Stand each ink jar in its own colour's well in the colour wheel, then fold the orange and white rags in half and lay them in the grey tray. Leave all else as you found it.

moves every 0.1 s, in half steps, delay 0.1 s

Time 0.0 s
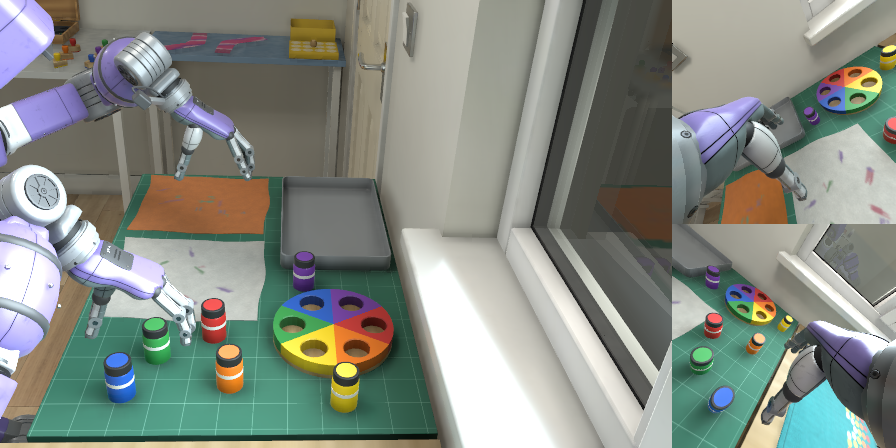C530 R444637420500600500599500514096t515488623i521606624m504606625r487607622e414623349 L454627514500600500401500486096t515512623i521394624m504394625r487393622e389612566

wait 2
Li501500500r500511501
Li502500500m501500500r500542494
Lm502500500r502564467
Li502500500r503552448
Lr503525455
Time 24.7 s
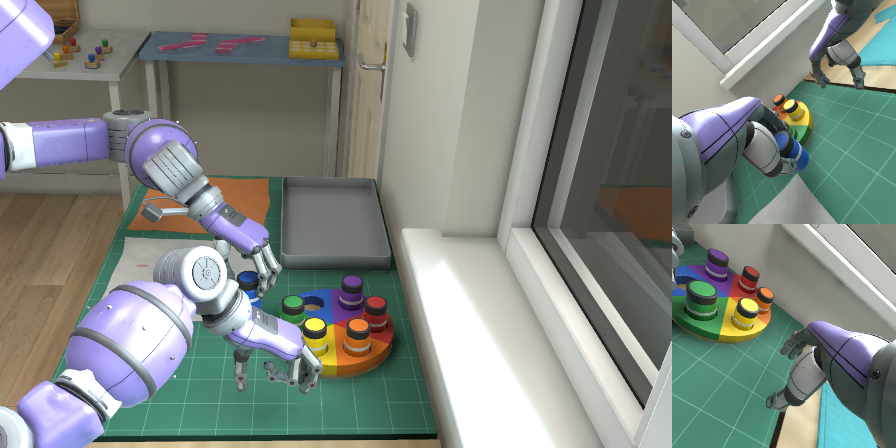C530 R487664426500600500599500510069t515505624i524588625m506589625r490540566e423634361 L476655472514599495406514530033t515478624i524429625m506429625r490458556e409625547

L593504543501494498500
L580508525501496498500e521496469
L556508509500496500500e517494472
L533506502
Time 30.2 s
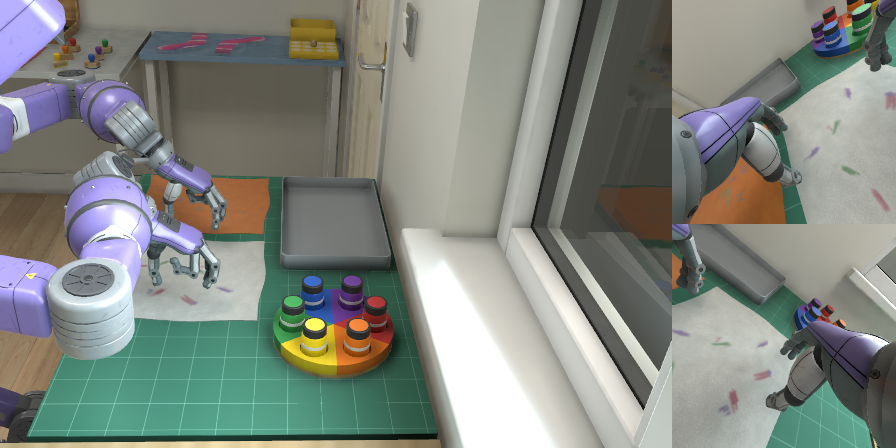C530 R443664488500600500600500509068t515505624i524588625m506589625r490540566e434622412 L439664536500600500400500492068t515495624i523411626m507411626r490460566e368622594

B500536495
B501538495
B501538495
B500539495
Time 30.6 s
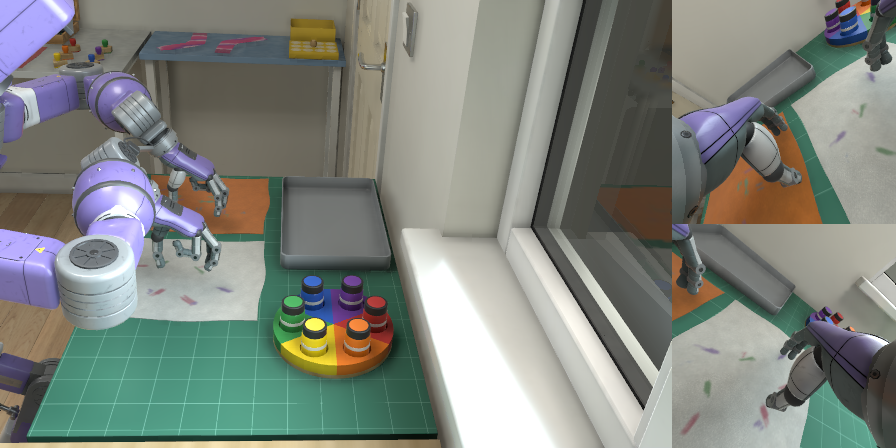C530 R441664501500600500600500507068t515505624i524588625m506589625r490540566e431622425 L438664550500600500400500493068t515495624i523411626m507411626r490460566e367622609

B500539495
B500539495
B501540495
B501539495
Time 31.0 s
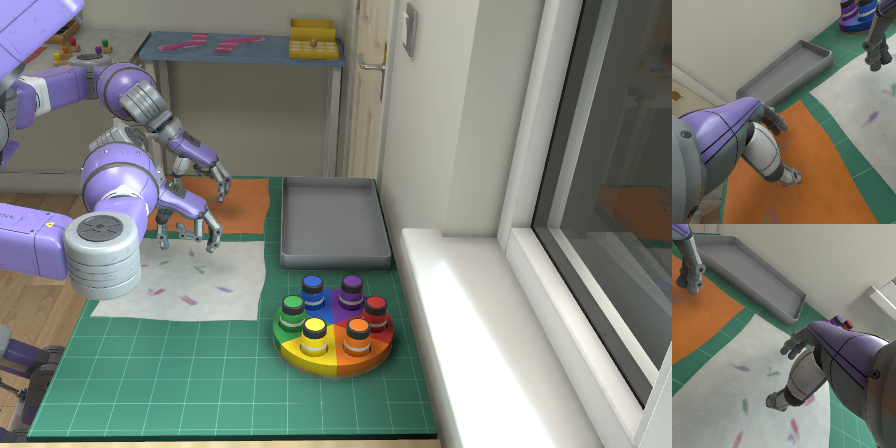C530 R440664516500600500600500506068t515505624i524588625m506589625r490540566e428622441 L437664565500600500400500495068t515495624i523411626m507411626r490460566e368622625

B500538495
B500537495
B500536495
B501535495
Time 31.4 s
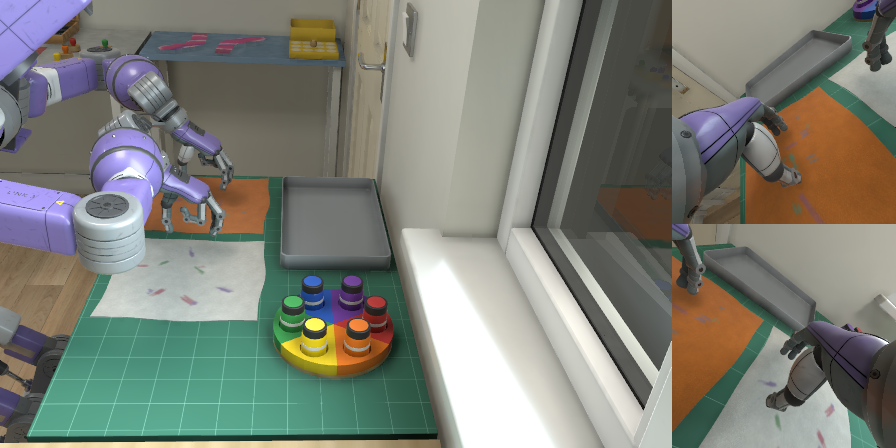C530 R439664531500600500600500504068t515505624i524588625m506589625r490540566e426622455 L437664580500600500400500496068t515495624i523411626m507411626r490460566e368622641

B501533496
B500530496
B500527496
B500525497
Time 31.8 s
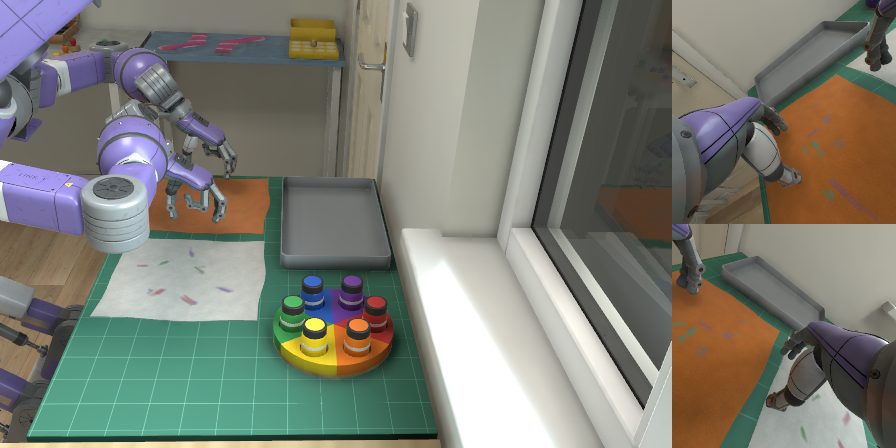C530 R438664544500600500600500503068t515505624i524588625m506589625r490540566e424622468 L437664593500600500400500498068t515495624i523411626m507411626r490460566e369622655

B500523497
B500520497
B500517498
B500513499
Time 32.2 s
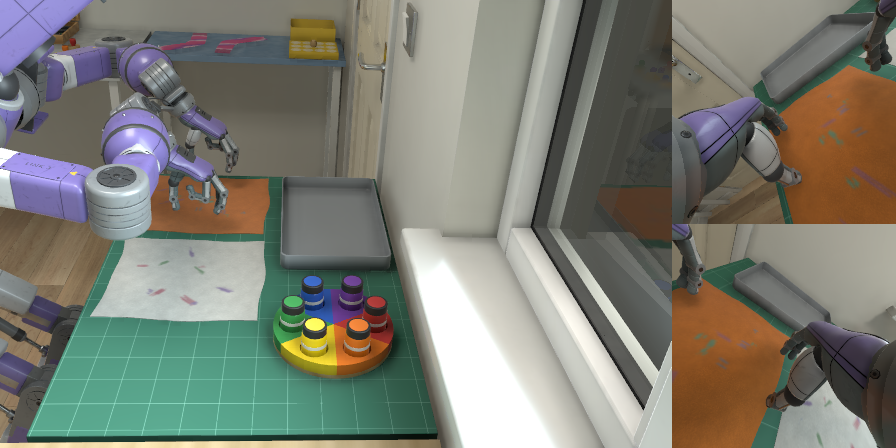C530 R438664553500600500600500502068t515505624i524588625m506589625r490540566e423622477 L437664602500600500400500499068t515495624i523411626m507411626r490460566e369622664

B500510499
B500506499
B500503499
hold
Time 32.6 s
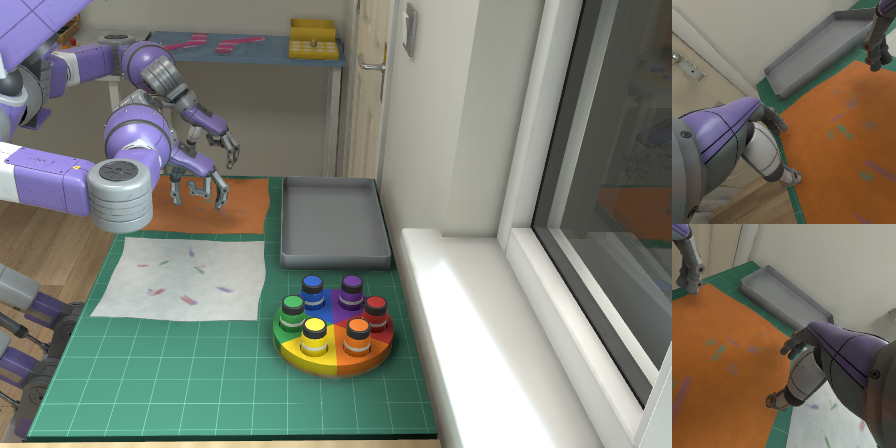C530 R437664557500600500600500502068t515505624i524588625m506589625r490540566e423622482 L437664606500600500400500499068t515495624i523411626m507411626r490460566e369622668

hold
hold
R499512498 L499512498
R498524493e498498491 L495524494500498500500
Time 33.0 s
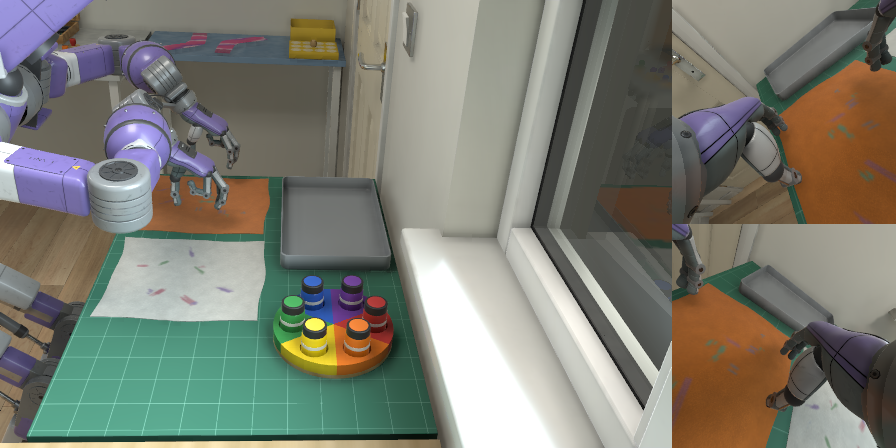C530 R437664557500600500600500502068t515505624i524588625m506589625r490540566e423622482 L437664606500600500400500499068t515495624i523411626m507411626r490460566e370622668

R498534491501498498500e497492489 L494534492501498498500
R498536493e497500491 L496536493501498498500
R497536495501500498500 L497536495
R501530498 L498530499
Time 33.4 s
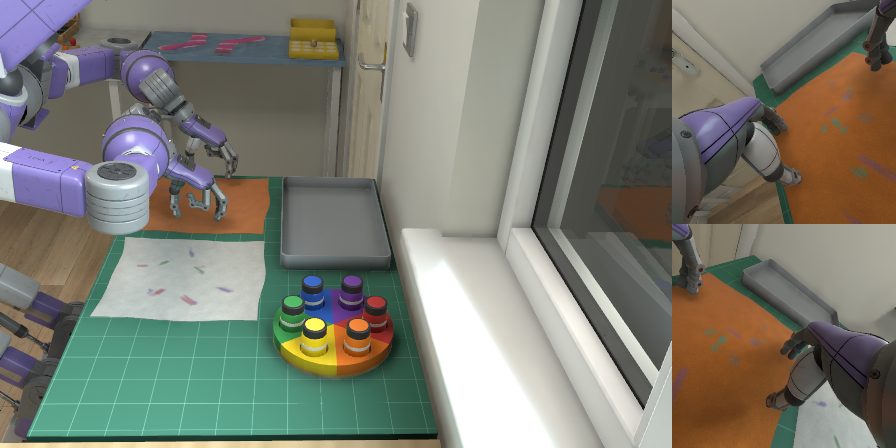C530 R437671555501600500600499502068t515505624i524588625m506589625r490540566e422622480 L436671604501600500400501498068t515495624i523411626m507411626r490460566e370625668

R502520501 L500520500
R500512500 L500512500
R500506500 L500506500
hold
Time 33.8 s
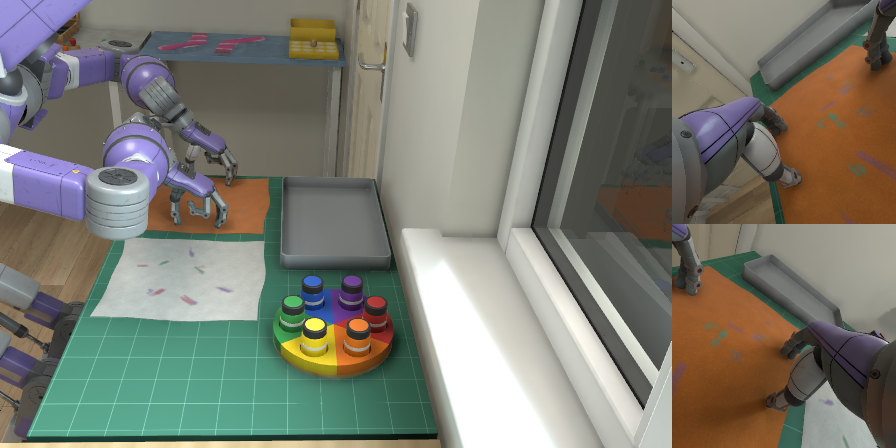C530 R437675555501600500600499502069t515505624i524588625m506589625r490540566e422625479 L436675604501600500400501498068t514495624i523411626m506412625r490460566e370626668

hold
Lt501500500
R498504499t500504500i500497500m500497500 L500504500t501496500i500502500m500503500
Rt500507500i500495500m500495500 Lt501494500i500504500m500505500
Li500504500
Ri500495500m500495500 Lt500494500i500504500m500505500
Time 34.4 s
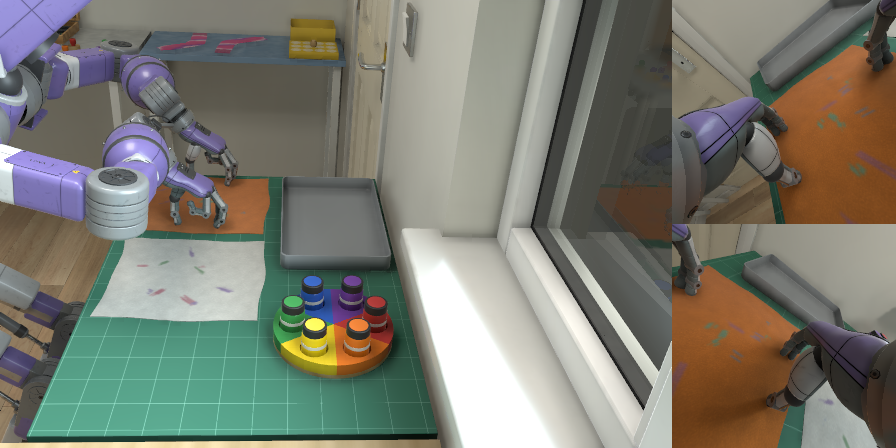C530 R437675555501600500600499502065t515506624i524585625m506587625r490540566e422625479 L436675604501600500400501498065t515494624i523414626m506412625r490460566e370626668

Ri500495500m500495500 Lt500494500i500504500m500505500
Rt500506500i500495500m500495500 Li500504500m500505500
Ri500495500 Lt500494500i500505500m500505500
Rt500506500i500495500m500495500 Li500505500m500505500
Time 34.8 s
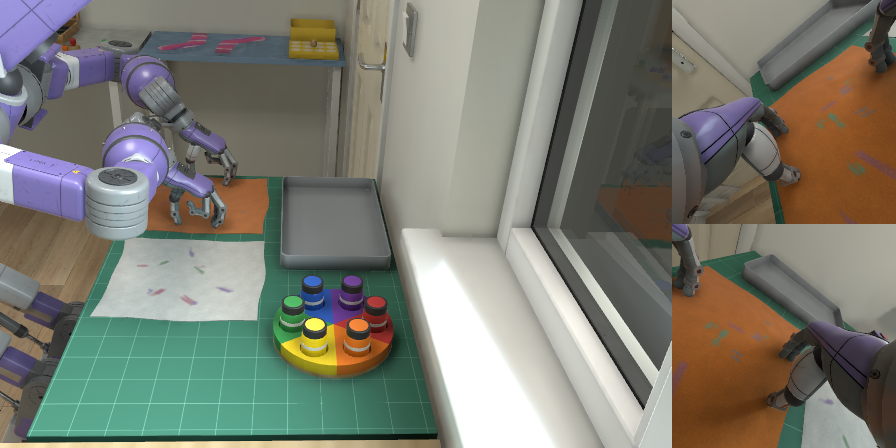C530 R437675555501600500600499502060t515507624i524580625m506584625r490540566e422625479 L436675604501600500400501498059t515491624i523418626m506415625r490460566e370626668

Rt500507500i500495500m500495500 Lt500495500i500505500m500505500
Ri500495500m500495500 Lt500495500i500505500m500505500
Ri500495500m500495500 Li500505500m500505500
Rt500506500i500495500m500495500 Lt501495500i500505500m500505500
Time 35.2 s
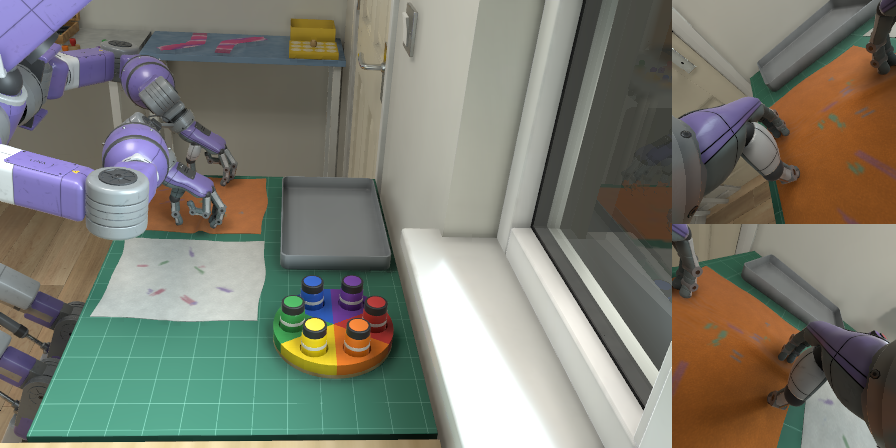C530 R437675555501600500600499502053t515509624i524575626m506580625r490540566e422625479 L436675604501600500400501498053t514488624i523424626m506417626r490460566e370626668

Rt500506500i500494500m500495500 Li500506500m500505500
Rt500506501i500494500m500495500 Lt500495500i500506500m500505500
Rt500506500i500493499m500495500 Lt500495500i500507499m500506499
Rt500506500i500492499m500495500 Lt500495500i500508499m500506499
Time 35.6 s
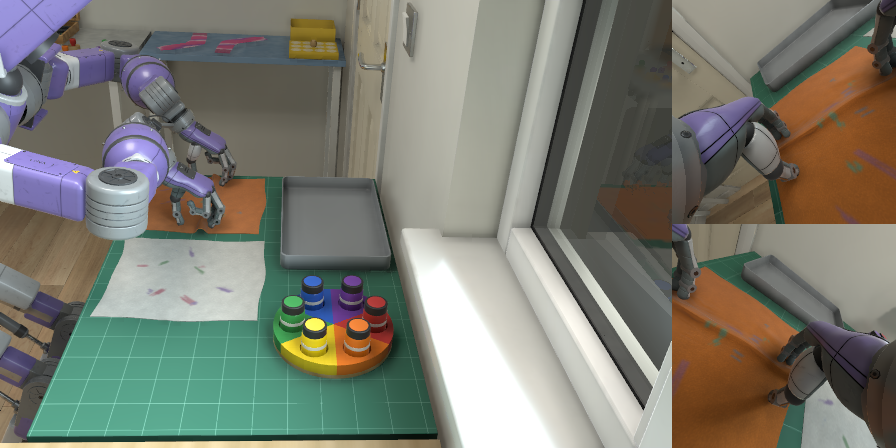C530 R437674555501600500600499502047t515511624i524571626m506575625r490540566e422625479 L436675604502600500400502498046t515485624i524427626m506422626r490460566e370626668

Rt500506500i500493500m500495500 Lt500495500i500503499m500505500
Rt500506500m500495500 Lm500504500
Rt500507500i500495500m500494500 Lt500495500m500504500
Rt500502500i500493500m500494500 Lm500505500
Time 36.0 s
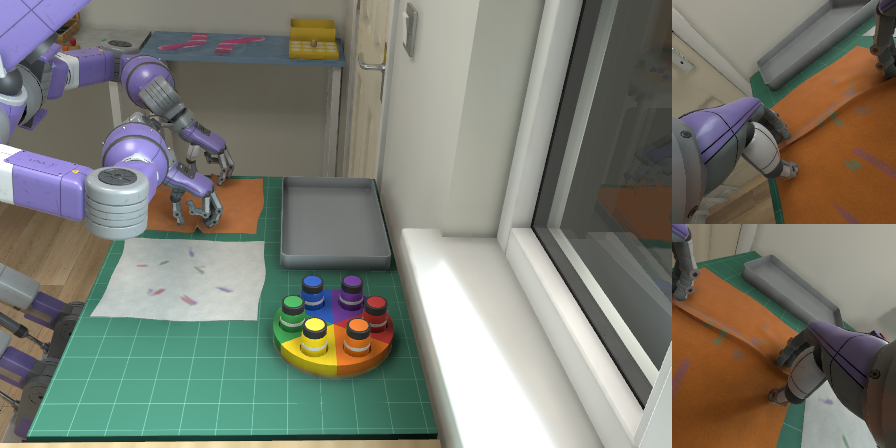C530 R437674555501600500600499502039t515513625i524564626m506570626r490540566e422625479 L436675604501600500400501498039t515484624i524431625m506428625r490460566e370626668

Rm500494500 Lt500494500m500505500
Ri499493500m500494500 Lt501493500m500505500
Ri499492499m500494499 Lt501498500i500499500m500505500
Ri499496499m500494499 Lm500505500
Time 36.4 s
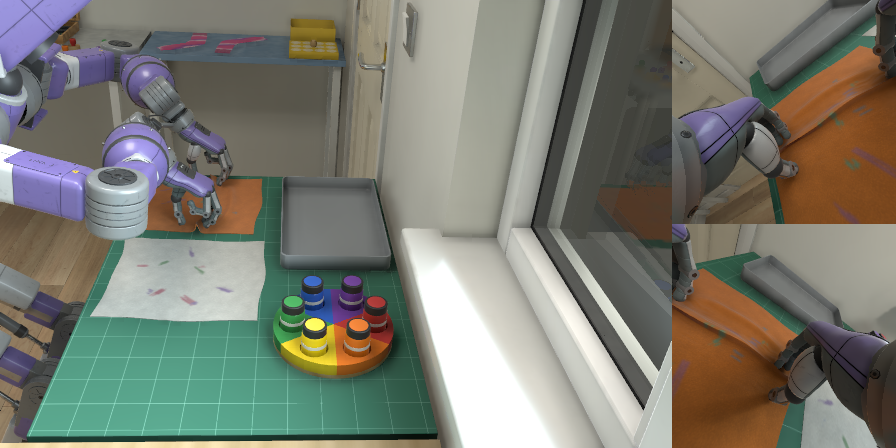C530 R437674555502600501600498502033t515513625i524559627m506564626r490540566e422625479 L436675604501600500400501498036t514483625i524430625m506433625r490460566e370626668

Rm500494500 Lm500505500
Rm500495500 Lm500505500
Rm500495500 Lm500505500
Rm500494500 Lm500506500
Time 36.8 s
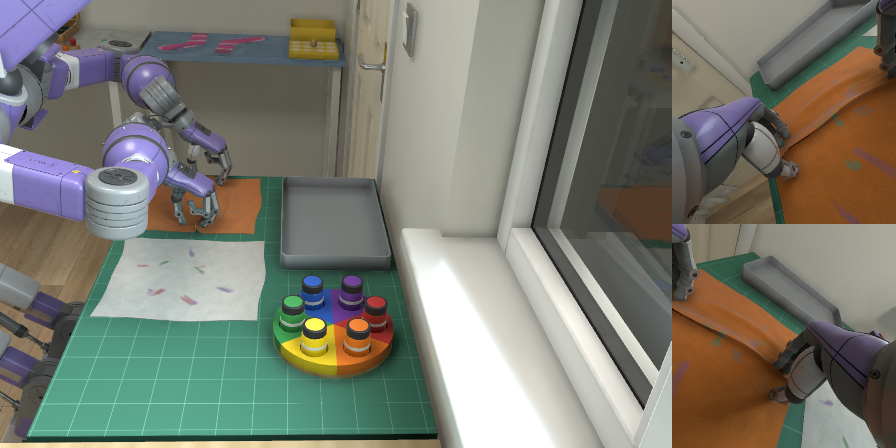C530 R437674555502600501600498502029t514514625i524559627m506557625r490540566e422625479 L436675604501600500400501498036t515484625i524429625m506437626r490460566e370626668

Rm500495500 Li500499500m500506499
Rm500494500 Lt500491499i500502500m500504498
Rm500494500 Lt501485497i499506499m499506497r500500497
Rt501506500i500496499m500498499 Lt502479495i499509498m499507496
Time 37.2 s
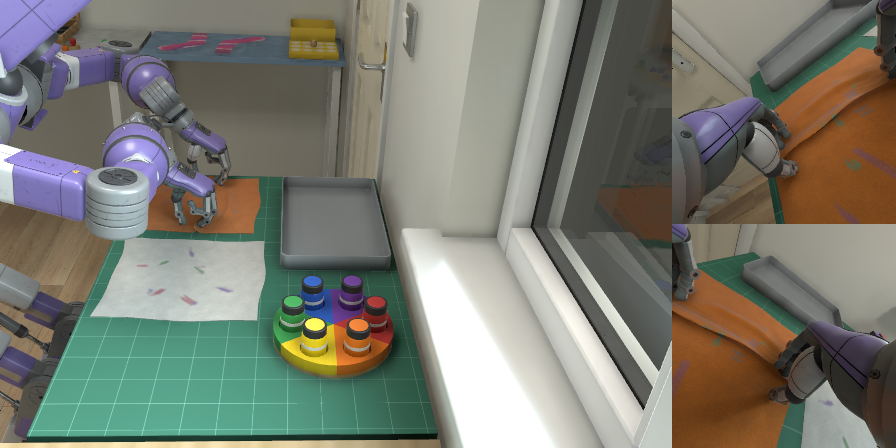C530 R437674555502600501600498502026t515514625i524557626m507553626r490540566e422625479 L436675604501600500400501498030t515481625i524430625m506442625r490460566e370626668

Rt501513499i499495498m499495497r500500499 Lt502481496i499508498r500500497
Rt501519497i499492497m499492495r500500497 Lt501488497i500506499m500505498r500500497
Rt502522496i498491497m499490496 Lt500493499i500504500m500505499r500500497
Ri499493498m499493497r500500497 Li500503500m500506499
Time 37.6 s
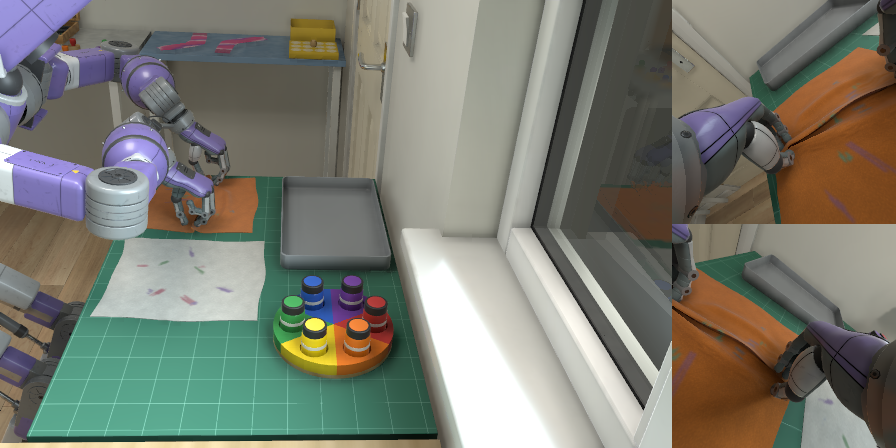C530 R437675555501600500600499502008t515525624i523550624m506546623r490540564e422625479 L436675604501600500400501498008t517466622i523439623m506445623r490460562e370627668

Rt501513497i499495499m499495499r500500497 Lt499492498i500503499m500507498r500499497
R502502501t501509497i499495499m499496499 Lt499491498i500504500m500508498
Rt501510497i499495499r500500497 Lt499493498i500504499m500506498r500499497
Rr500501497 Lt499494498m499506498r500499498
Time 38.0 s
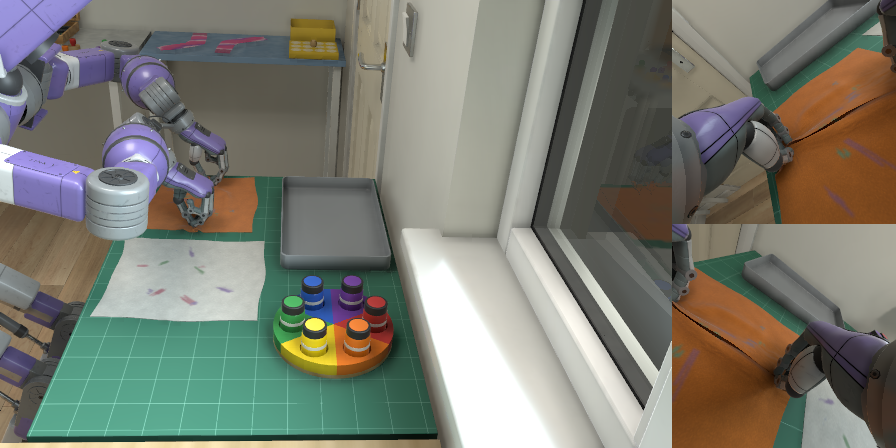C530 R437675555501600500600499502000t516535622i522544623m505541622r490540561e422625479 L436675604501600500400501498001t518462621i523442623m506449623r490459558e370626668

Ri499496499 Lt499492498i499504500m499507498
Rr500501497 Li499503500r500499499
Rt501510497i499496498 Lm500507498r500499499
Ri499495498r500501498 Lt499490497i500505499m500509497
